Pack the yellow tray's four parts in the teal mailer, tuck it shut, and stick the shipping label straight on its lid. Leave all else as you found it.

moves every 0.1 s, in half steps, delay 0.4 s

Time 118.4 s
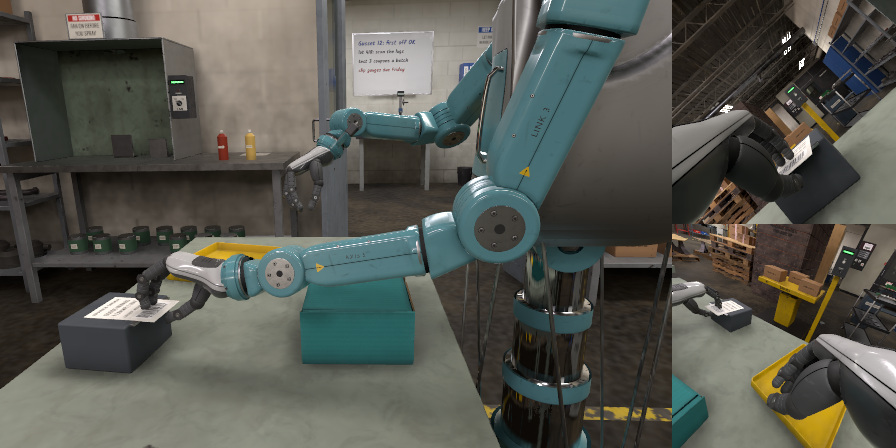C514 R483551495502591458400500494004t516536623i521555624m504557625e572512547 L432573413434574512573567487022t515472624i521436625m504435625e548534388

Rt499494502i500504501 Lt500496500i500505500m500505500
Ri500504501 Lt500494500i500506500m500506500
Li500506500m500505500
Rm500501500 Lt500495500i500506500m500501500
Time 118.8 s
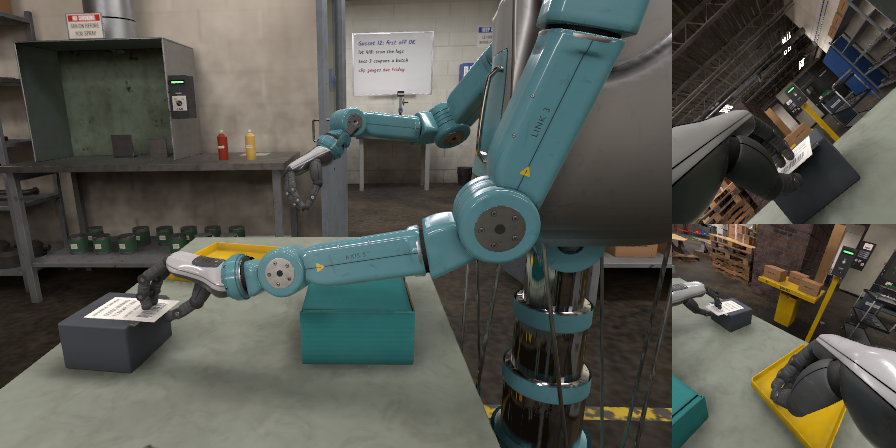C514 R483551495502591458400500494000t516542622i521553624m504554624e572512547 L432573413434574512573567487016t515469625i521438626m504438626e548534388

Lt500497499i500503499m500502499
Lt500491497i499506497m500504498
Lt501490496m500505498
Lt501489497i499508497m500506498
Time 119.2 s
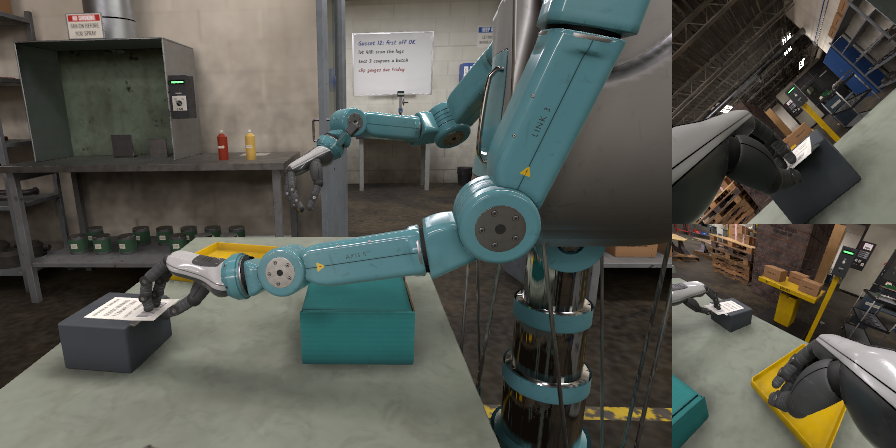C514 R483551495502591458400500494005t515537624i521557625m504556625e572512547 L432572413434574512573567487008t515466625i521443626m504441626e548534388

Li500509497m500507497
Lt501492498i500510497
Lt501492497i499511496m501507497
Lt501491497i499511496m501507497
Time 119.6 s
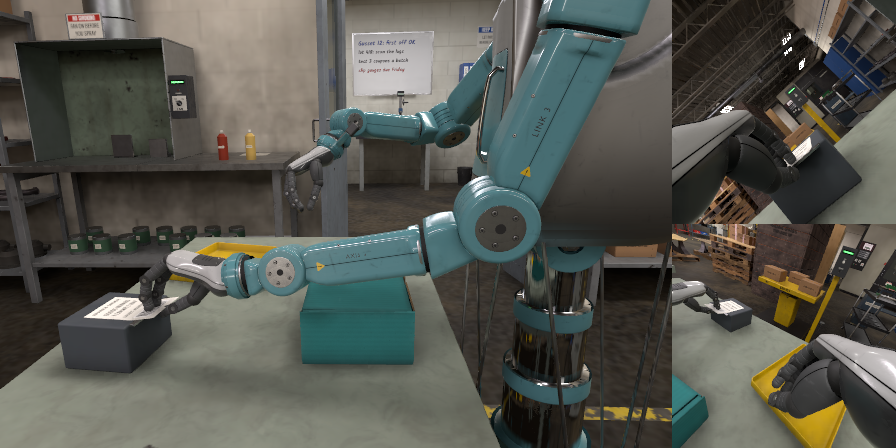C514 R483551495502591458400500494005t515537624i521557625m504557625e572512547 L432572413433574512573568487003t515461623i521444625m504442626e548534388

L500508500t501490496i499512495m500507497
Lm500507497
hold
hold
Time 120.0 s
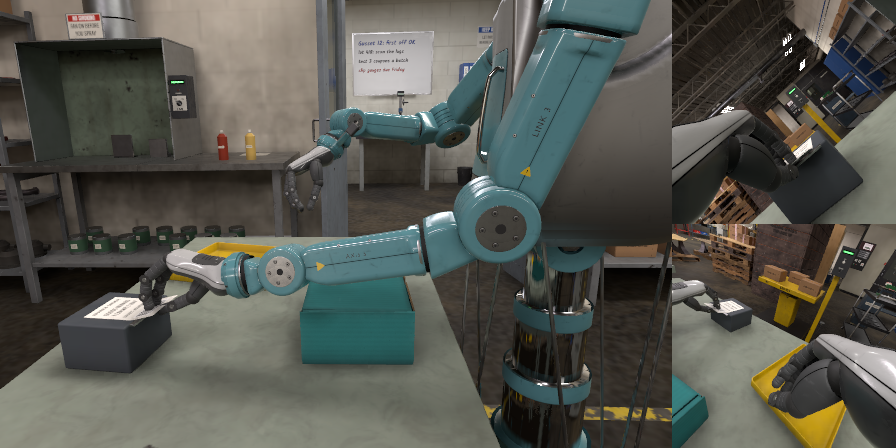C514 R483551495502591458400500494005t515537624i521557625m504557625e572512547 L432571413433573512572568487000t516459623i521444625m504443625e548534388

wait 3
L502510499
L502508499
L499492498e496502470
L496470498e490502436
L496444498e484498412
L499426498e482492408
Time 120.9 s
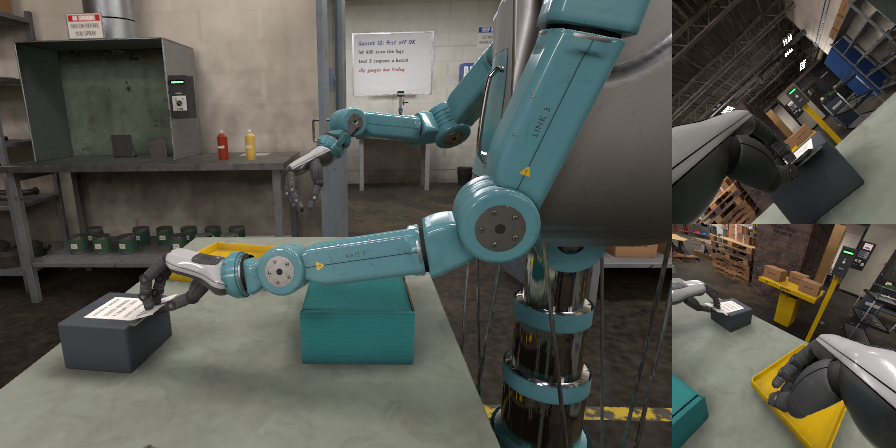C514 R483551495502591458400500494005t515537624i521557625m504557625e572512547 L432571413433573512572568487000t515459623i521445625m504444625e548534388

L508420502e484488423
L512410509501500502500e487486440
L535426528500502504500
L560454550500502507500
